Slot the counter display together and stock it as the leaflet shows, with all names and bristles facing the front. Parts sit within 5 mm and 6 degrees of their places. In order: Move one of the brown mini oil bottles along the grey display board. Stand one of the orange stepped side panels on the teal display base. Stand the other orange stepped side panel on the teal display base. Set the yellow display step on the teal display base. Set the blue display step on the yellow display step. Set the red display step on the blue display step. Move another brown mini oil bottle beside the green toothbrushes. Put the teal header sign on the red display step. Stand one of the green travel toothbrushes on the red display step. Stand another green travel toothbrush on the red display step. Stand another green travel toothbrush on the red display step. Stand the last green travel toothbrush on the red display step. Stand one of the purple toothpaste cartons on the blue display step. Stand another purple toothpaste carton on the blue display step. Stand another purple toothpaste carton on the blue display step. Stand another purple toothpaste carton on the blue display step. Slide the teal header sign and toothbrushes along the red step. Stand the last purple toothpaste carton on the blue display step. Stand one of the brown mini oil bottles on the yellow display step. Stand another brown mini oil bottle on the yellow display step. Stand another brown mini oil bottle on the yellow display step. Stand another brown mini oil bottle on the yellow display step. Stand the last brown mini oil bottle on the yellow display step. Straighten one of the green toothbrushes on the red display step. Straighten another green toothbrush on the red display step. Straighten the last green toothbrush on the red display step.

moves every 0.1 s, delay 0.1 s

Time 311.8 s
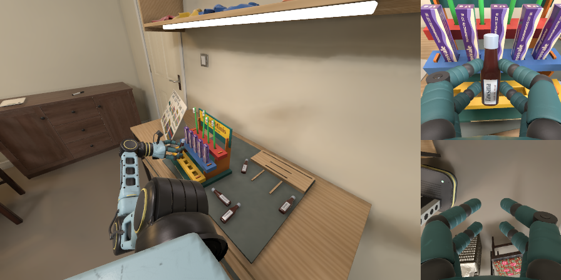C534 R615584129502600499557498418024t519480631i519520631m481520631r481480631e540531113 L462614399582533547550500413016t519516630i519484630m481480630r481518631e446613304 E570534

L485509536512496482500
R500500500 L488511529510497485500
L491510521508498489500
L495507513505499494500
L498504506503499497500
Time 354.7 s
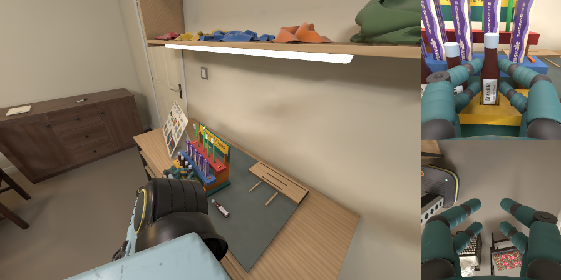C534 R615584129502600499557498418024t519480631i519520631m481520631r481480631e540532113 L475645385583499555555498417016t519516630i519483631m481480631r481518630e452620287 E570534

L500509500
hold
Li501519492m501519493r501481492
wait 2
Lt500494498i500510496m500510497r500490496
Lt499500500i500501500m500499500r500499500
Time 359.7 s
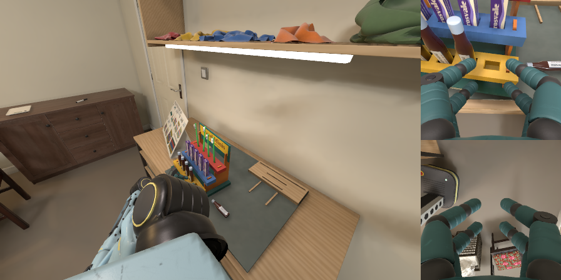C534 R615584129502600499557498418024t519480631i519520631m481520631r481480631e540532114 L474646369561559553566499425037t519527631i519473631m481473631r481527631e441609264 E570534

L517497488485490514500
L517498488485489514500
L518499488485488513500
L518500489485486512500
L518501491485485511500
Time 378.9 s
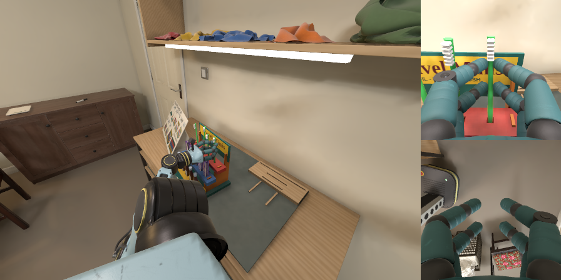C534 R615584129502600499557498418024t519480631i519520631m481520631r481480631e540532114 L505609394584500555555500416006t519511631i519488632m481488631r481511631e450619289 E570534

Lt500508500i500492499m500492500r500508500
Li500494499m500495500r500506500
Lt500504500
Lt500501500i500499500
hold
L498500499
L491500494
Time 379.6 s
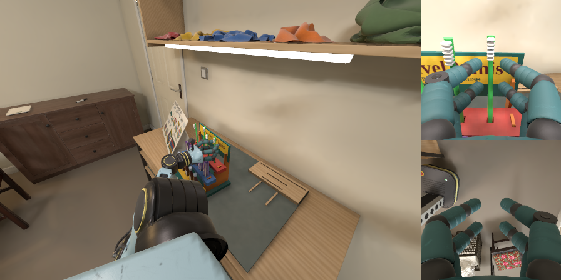C534 R615584129502600499557498418024t519480631i519520631m481520631r481480631e540532114 L505609394584500555555500416022t519519631i519481631m481482631r481518630e450619289 E570534

L482500489500501500500
L471499488
L465498493
L464499506
L469501519
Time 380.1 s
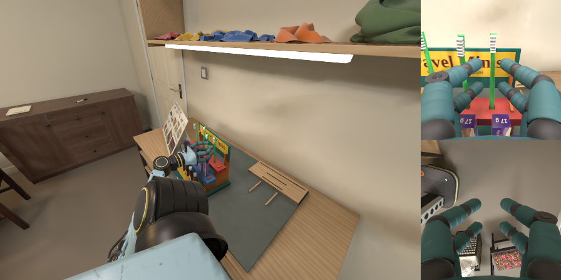C534 R615584129502600499557498418024t519480631i519520631m481520631r481480631e540532114 L495608391584500554554500416021t519519631i519481631m481482631r481518630e448618286 E570534

L479502526
L489502525
L495500517
hold
hold
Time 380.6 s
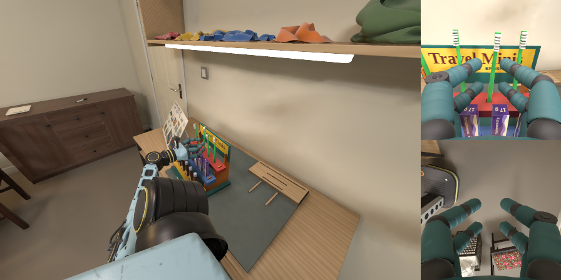C534 R615584129502600499557498418024t519480631i519520631m481520631r481480631e540532113 L488609399584500553553500416021t519519631i519481631m481482631r481518630e447616294 E570534

hold
hold
L504502499503500499500
L509503499507499498500
L512503500509499498500
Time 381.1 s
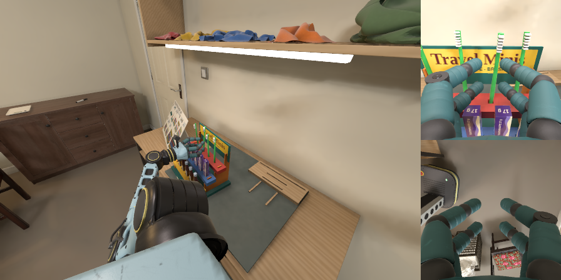C534 R615584129502600499557498418024t519480631i519520631m481520631r481480631e540532113 L489609399584499554554501416021t519519631i519481631m481482631r481518630e448617294 E570534

L514502502508499499500
L513501504505500499500
L512500506
L511499507e501499507
L510498507
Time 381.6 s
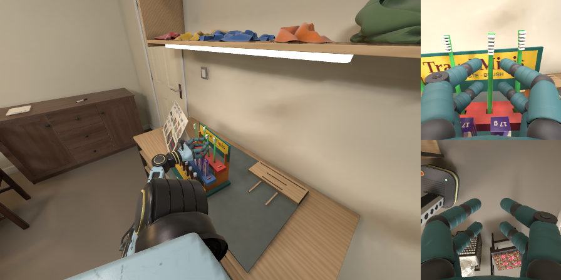C534 R615584129502600499557498418024t519480631i519520631m481520631r481480631e540532113 L494609400584492554555508417021t519519631i519481631m481482631r481518630e453620295 E570534

L507499505
hold
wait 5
L499499500
hold
hold
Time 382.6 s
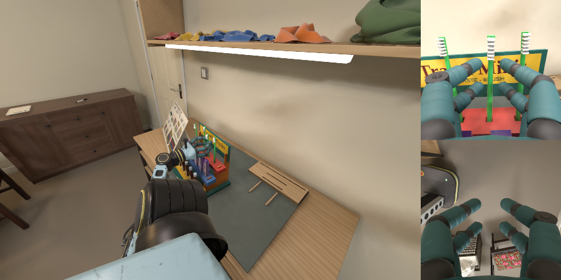C534 R615584129502600499557498418024t519480631i519520631m481520631r481480631e540532113 L497609402584492554555508417021t519519631i519481631m481482631r481518630e453619296 E570534

hold
Lt500496500i500504500m500504500r500496500
hold
Lt500496500i500504500
Lt500496500i500504500m500504500r500496500
Lt500496500i500504500
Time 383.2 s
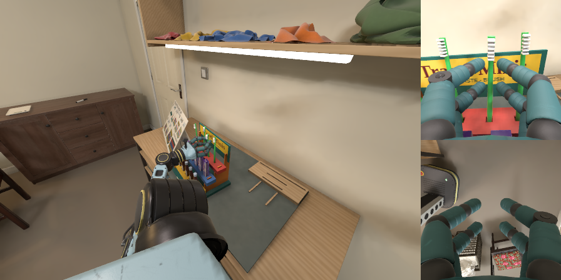C534 R615584129502600499557498418024t519480631i519520631m481520631r481480631e540532113 L497609402584492554555508417014t519515631i519485631m481485631r481515630e453619296 E570534

Lt500496500i500504500m500504500r500496500
Lt500496500i500504500m500504500r500496500
Lt500499500i500505500
Lt500501500i500499500m500499500r500496500
Lt500495498i500507497m500506497r500495498
Lt500490496i500513494m500513494r500488494
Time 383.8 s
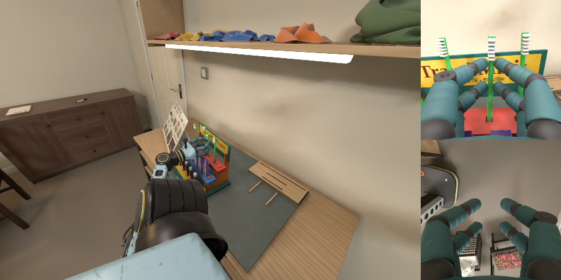C534 R615584129502600499557498418024t519480631i519520631m481520631r481480631e540532113 L497609402584492554555508417008t519512631i519488632m481488631r481511631e453619296 E570534

Lt500486494i500520490m500520491r500482491
Lt500488494
hold
Lt500489495
Lm500518491
hold
L500500501499500500500
L500500503497500501500
L500499504496500501500
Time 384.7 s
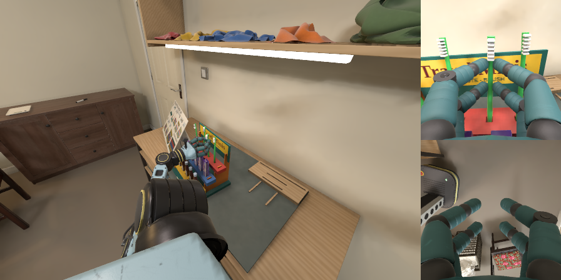C534 R615584129502600499557498418024t519480631i519520631m481520631r481480631e540532113 L497609402584493554555507417003t519509630i519490631m481490630r481509630e453619297 E570534

L501499505495500501500
L501499505496500501500
L501500505496500501500
L500499505496500501500
L500499504496500501500
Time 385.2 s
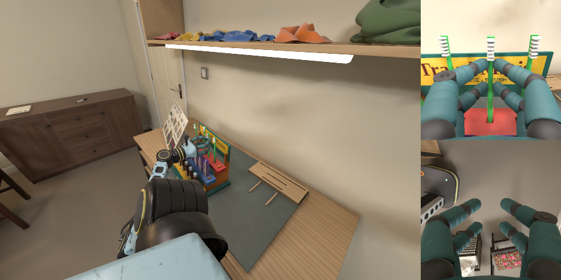C534 R615584129502600499557498418024t519480631i519520631m481520631r481480631e540532113 L497609405584498554555503416003t519509630i519490631m481490630r481509630e450618298 E570534

hold
L500500501498500500500
hold
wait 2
Lt500494498i500510496m500509496r500491496
Lt501500500i500501500m500499500r500500501
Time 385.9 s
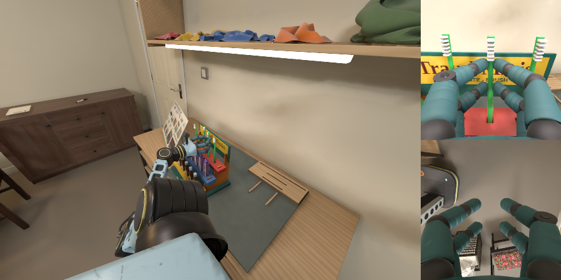C534 R615584129502600499557498418024t519480631i519520631m481520631r481480631e540532113 L498609405584500554554500416004t519510630i519490631m481490630r481509630e449617300 E570534

Lt500502500i500498500m500498500r500502500
Lt500504500i500496500m500496500r500504500
Lt499507500i500493500m500494500r500507500
Lt500507500m500494500r500507500
Lm500496500
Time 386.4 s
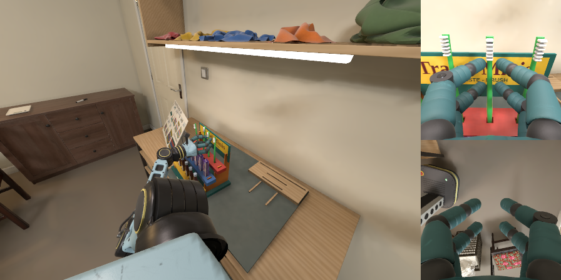C534 R615584129502600499557498418024t519480631i519520631m481520631r481480631e540532113 L498609405584500554554500416015t519515631i519484631m481484631r481515631e449617300 E570534

Lt500502500
hold
hold
L495500497
L486500492
L477500489
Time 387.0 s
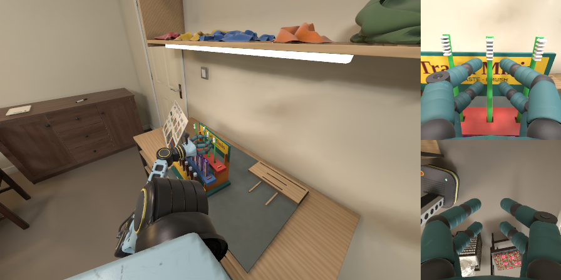C534 R615584129502600499557498418024t519480631i519520631m481520631r481480631e540532113 L496609404584500555555500416021t519519631i519481631m481482631r481518631e448617299 E570534

L469500490
L466499499
L467499514
L474500524
L482500526
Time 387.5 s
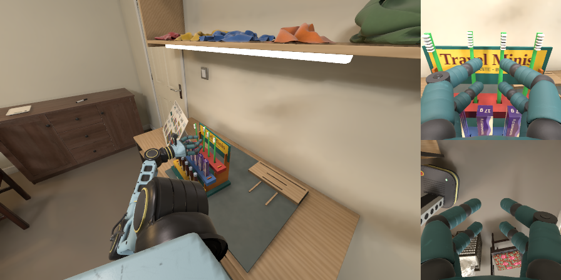C534 R615584129502600499557498418024t519480631i519520631m481520631r481480631e540532114 L484608405584500554554500416021t519519631i519481631m481482631r481519631e446615299 E570534

L490500519
hold
hold
hold
L500500500
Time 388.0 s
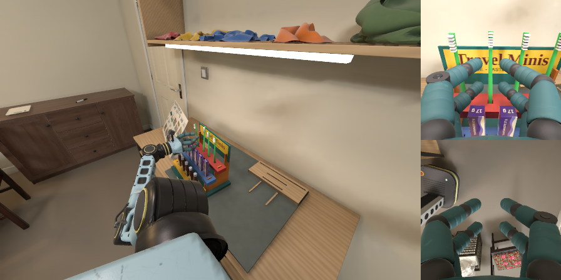C534 R615584129502600499557498418024t519480631i519520631m481520631r481480631e540532113 L481608411584500554554500416021t519519631i519481631m481482631r481518631e446613306 E570534

hold
L503500503499500501500
L510499508498500503500
L515499511497500505500
L518499513496500505500
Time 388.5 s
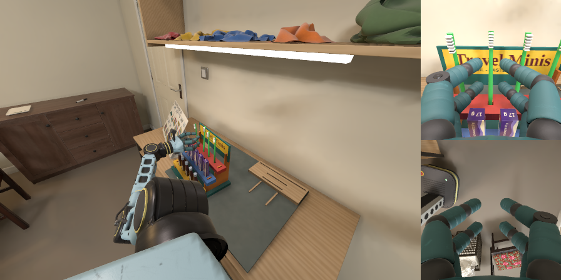C534 R615584129502600499557498418024t519480631i519520631m481520631r481480631e540532113 L483608412584502554554500416021t519519631i519481631m481482631r481519631e446612307 E570534

L517499512497500504500
L515500511498500503500
L514500509
L513501508
L510501507
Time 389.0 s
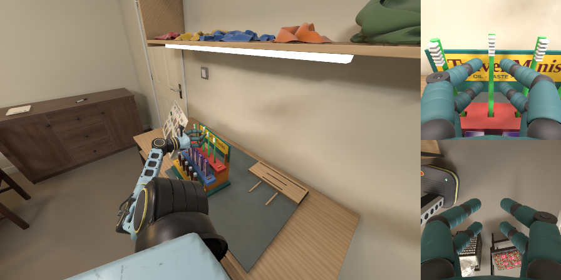C534 R615584129502600499557498418024t519480631i519520631m481520631r481480631e540532113 L490609417584509554554500416021t519519631i519481631m481482631r481519631e446610311 E570534

hold
hold
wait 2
Lt500496500i500506499m500504500r500496500
Li500506499
Lt500496500i500505500r500496500
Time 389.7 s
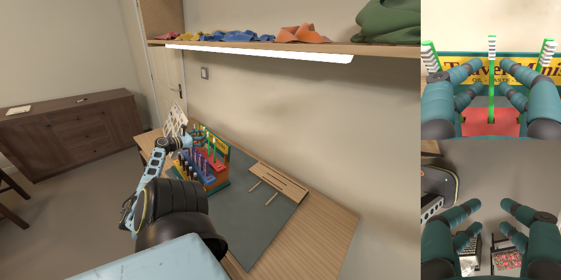C534 R615584129502600499557498418024t519480631i519520631m481520631r481480631e540532113 L492609419584509554554500416017t519517631i519483631m481483631r481517631e447610313 E570534

Lt500496500i500504500m500504500r500496500
Lt500496500i500504500m500504500r500496500
Lt500496500i500505500m500504500r500496500
Lt500496500m500504500r500496500
Lt500501500i500499500m500504500r500498500
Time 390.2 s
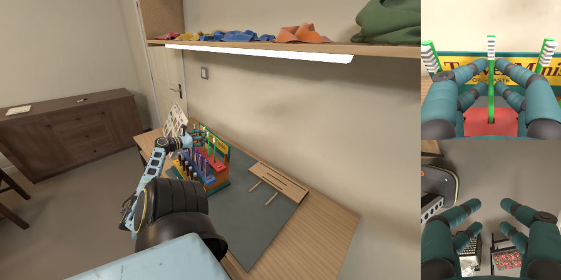C534 R615584129502600499557498418024t519480631i519520631m481520631r481480631e540532113 L492609419584509554554500416007t519512631i519489631m481488631r481512631e447610313 E570534

Lt500498499i500504498m500502499r500497499
Lt500493497i500512495m500509496r500490496
Lt500488495i500518491m500516492r500483492
Lt500487494i500520490m500518491r500481490
L500499500i500519491
Lr500482491e496498500
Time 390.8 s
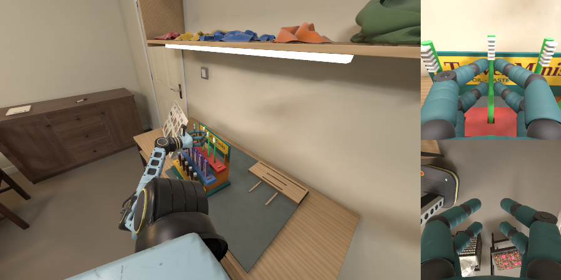C534 R615584129502600499557498418024t519480631i519520631m481520631r481480631e540532113 L492609419584509554554500416004t519510630i519490631m481490630r481510631e447610313 E570534

Lt500489495
hold
L499500499500500499500
L498500498501500498500
L496500497502500497500
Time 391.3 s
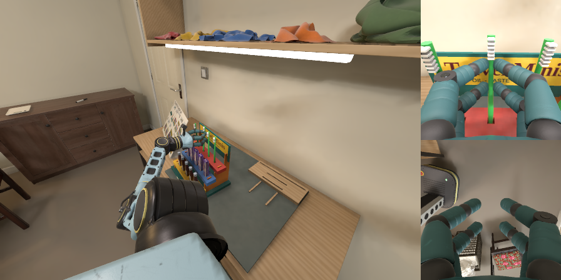C534 R615584129502600499557498418024t519480631i519520631m481520631r481480631e540531113 L492609419584509554554500416003t519510630i519490631m481490630r481510630e446610313 E570534

L496499496503500496500
L495500496503500496500
L495500496503500496500
L496499497502500496500
hold
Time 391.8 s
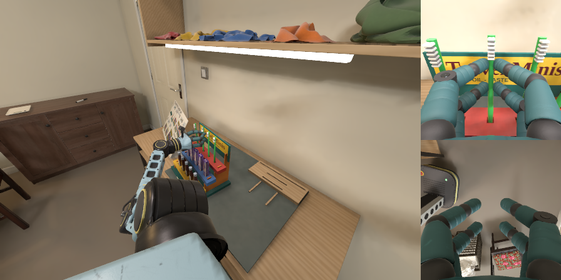C534 R615584129502600499557498418024t519480631i519520631m481520631r481480631e540531113 L490608417584502554554500416003t519510630i519490631m481490630r481510630e448612311 E570534

hold
hold
L499501499
hold
hold
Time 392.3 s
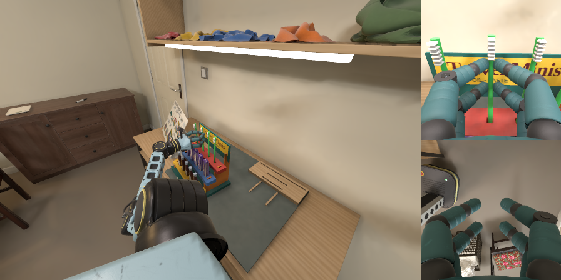C534 R615584129502600499557498418024t519480631i519520631m481520631r481480631e540531113 L490608417584500554554500416003t519510630i519490631m481490630r481510630e449612311 E570534

hold
Lt500492497i500514494m500513494r500487494
Lt500497499i500505498m500505498r500495498
Lt500501500i500499500m500499500r500501500
Lt500503500i500497500m500497500r500503500
Lt500505500i500495500m500495500r500505500
L500500500t500507500i500492500m500493500r500507500
Li500494500
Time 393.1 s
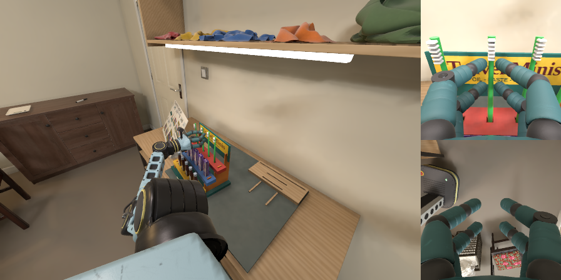C534 R615584129502600499557498418024t519480631i519520631m481520631r481480631e540531113 L490608417584500554554500416012t519514631i519487631m481486631r481514631e449612311 E570534

hold
hold
hold
L498500499
L491499494
L481499489
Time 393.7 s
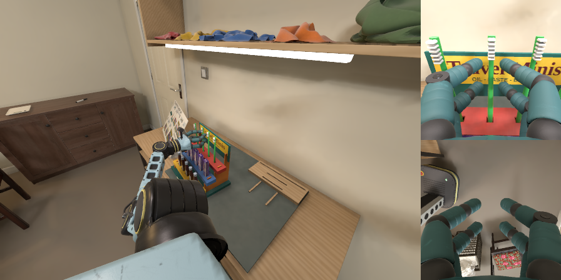C534 R615584129502600499557498418024t519480631i519520631m481520631r481480631e540531113 L490609417584500554554500416021t519519631i519482631m481481631r481519631e449612311 E570534

L471499487
L464499491
L465499505
L470500519
L480500526
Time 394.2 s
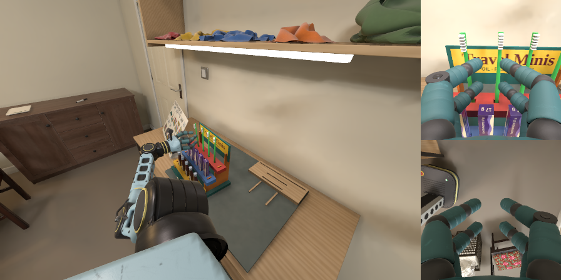C534 R615584129502600499557498418024t519480631i519520631m481520631r481480631e540531114 L477608415584500554554500416021t519519631i519482631m481481631r481519631e446611309 E570534

L489500525501500501500
L496500516
hold
hold
hold
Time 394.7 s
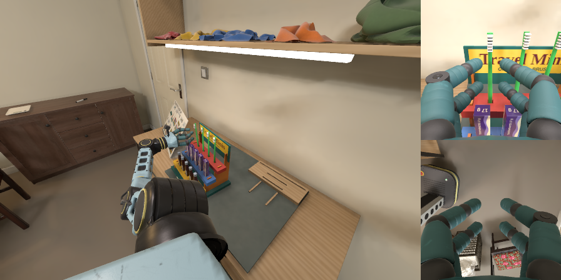C534 R615584129502600499557498418024t519480631i519520631m481520631r481480631e540531113 L473608422584500554554501416021t519519631i519482631m481481631r481519631e446606319 E570534

hold
L504502504501500497500
L508503509503500494500
L513502511503501494500
L514501511502500496500
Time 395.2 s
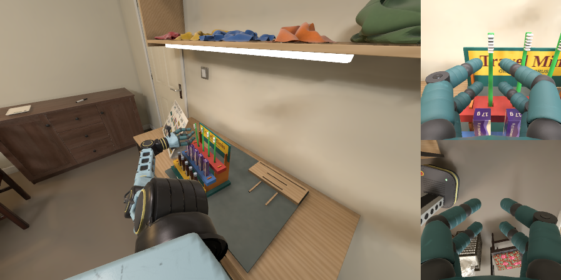C534 R615584129502600499557498418024t519480631i519520631m481520631r481480631e540531113 L476609424584494553554500416021t519519631i519482631m481481631r481519631e449606322 E570534

L514499510
L513499509
hold
L504499502
hold
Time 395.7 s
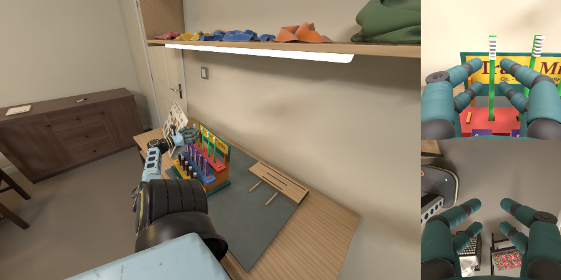C534 R615584129502600499557498418024t519480631i519520631m481520631r481480631e540531113 L480609428584493554554500416021t519519631i519482631m481481631r481519631e452606324 E570534

hold
hold
Lt500496500i500505500m500504500r500495500
hold
Li500505500m500504500
Lt500496500i500505500m500504500r500495500
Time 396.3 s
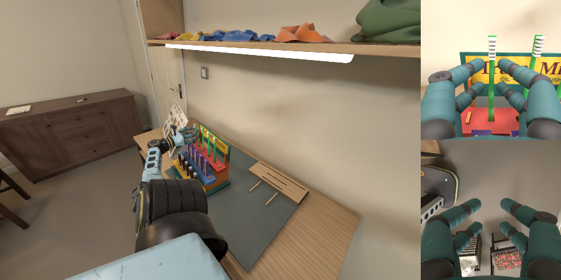C534 R615584129502600499557498418024t519480631i519520631m481520631r481480631e540531113 L481609428584493554554500416014t519516631i519485631m481484631r481515631e452606324 E570534

Lt500496500i500505500m500504500r500495500
Lt500496500i500505500m500504500
Lt500496500i500505500m500504500r500495500
Lt500500501i500500499m500504500r500501500
Lt500499500i500502499m500501500r500498499
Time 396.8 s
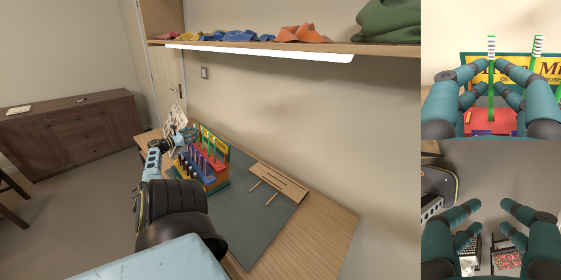C534 R615584129502600499557498418024t519480631i519520631m481520631r481480631e540531113 L481609428584493554554500416006t519511631i519489632m481489631r481511632e452606324 E570534

Lt500495498i500510496m500507497r500491496
Lt500490495i500517492m500514493r500483492
Lt500487494i500521490m500518491r500479490
hold
Lt500489495r500481491
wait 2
L500499501
L501499501499501502500
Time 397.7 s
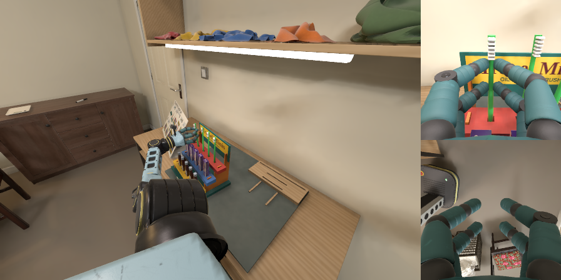C534 R615584129502600499557498418024t519480631i519520631m481520631r481480631e540531113 L481609428584493554554500416003t519510630i519491631m481490630r481510631e452606324 E570534

L503499502498501503500
L503499502498501503500
L503499502498500503500
L503498502498500503500
L503498501498500503500
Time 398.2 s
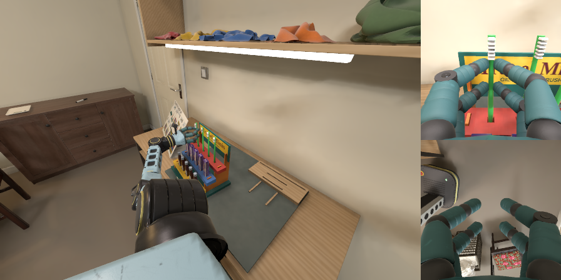C534 R615584129502600499557498418024t519480631i519520631m481520631r481480631e540531113 L482609429585497553553499415003t519510630i519491631m481490630r481510631e451605325 E570534

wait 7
L500499499
hold
hold
hold
hold
L500500500
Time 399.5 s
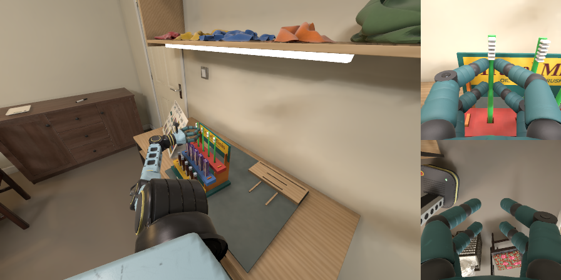C534 R615584129502600499557498418024t519480631i519520631m481520631r481480631e540531113 L483608429585500553553499415003t519510630i519491631m481490630r481510631e451605325 E570534

hold
hold
L499500499
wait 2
Lt500491496i500514494m500513494r500486494
L500500500t500497499i500505498m500505498r500495498
Lt500501500i500499500m500499500r500501500
Lt500503500i500497500m500497500r500503500
Lt500505500i500495500m500495500r500505500
Lt500507500i500492500m500493500r500507500
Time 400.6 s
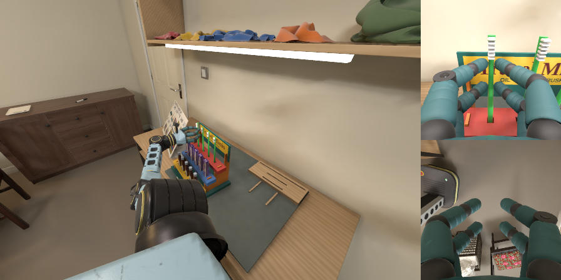C534 R615584129502600499557498418024t519480631i519520631m481520631r481480631e540531113 L483609429585500553553499415008t519513631i519488631m481488631r481512631e451605325 E570534

Lt500505500
Li500496500
hold
hold
L498499498
L490499493
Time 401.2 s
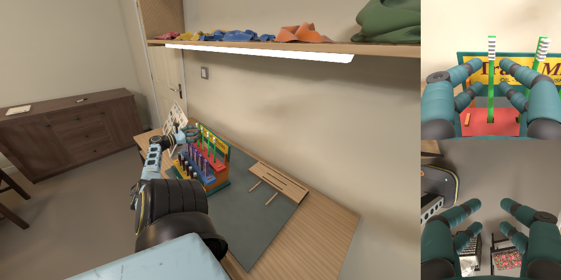C534 R615584129502600499557498418024t519480631i519520631m481520631r481480631e540531113 L483609429585500553553499415021t519518631i519481631m481482631r481519631e451605325 E570534

L480499487e488499489
L469498480
L461495475
L455491471
L454487470
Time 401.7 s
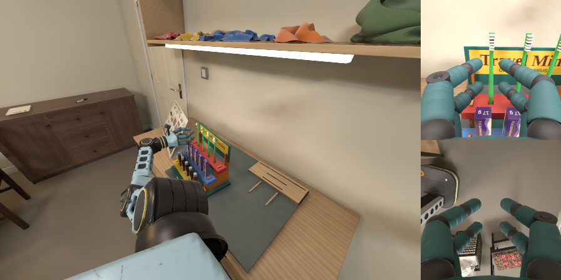C534 R615584129502600499557498418024t519480631i519520631m481520631r481480631e540532113 L470607421585500553553499415021t519518631i519481631m481481631r481519631e444605318 E570534

L460488474
L469490480
L482494488
L492497494
hold
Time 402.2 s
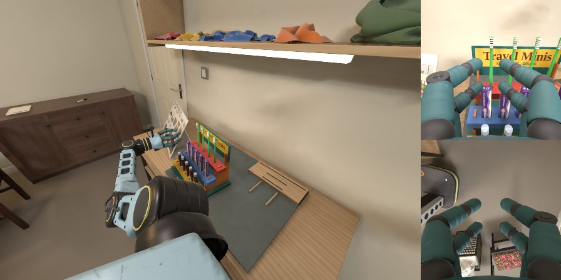C534 R615584129502600499557498418024t519480631i519520631m481520631r481480631e540532113 L457604413585500553553499415021t519518631i519481631m481481631r481519631e439604313 E570534

hold
hold
Lt500507500i500494500m500494500r500506500
Lt500519500i500482500m500482500r500518500
Lt500524500i500476500m500476500r500523500
Lt500518500r500519500
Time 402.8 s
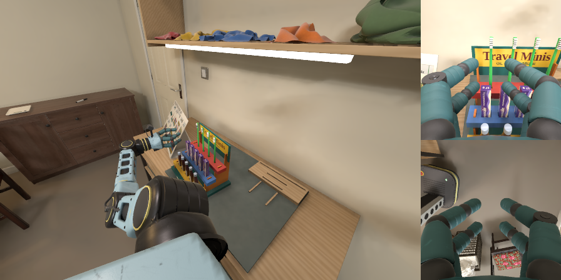C534 R615584129502600499557498418024t519480631i519520631m481520631r481480631e540532113 L457604413585500553553499415041t519529631i519473632m481473631r481528631e439604313 E570534

hold
hold
hold
hold
hold
